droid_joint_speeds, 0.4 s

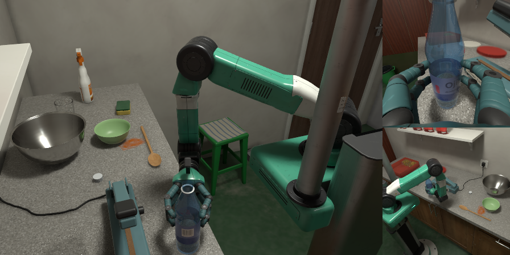R joints -55 65 118 76 80 -92, 52 409 99, -93 34 -17, 34 94 0, 58, tips 18 -38 146, 18 36 147, -18 36 147, -18 -38 146. Torso joints 934. Camera -466 581 710, 80 -28 -52, -33 -94 0

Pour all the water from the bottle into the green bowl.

[0.00, -0.01, 0.02, 0.00, 0.00, 0.00, 0.68, 0.000, 0.016, -0.005, 0.000, -0.019, -0.006, 0.000, -0.019, -0.007, 0.000, 0.022, -0.006, 0.000]
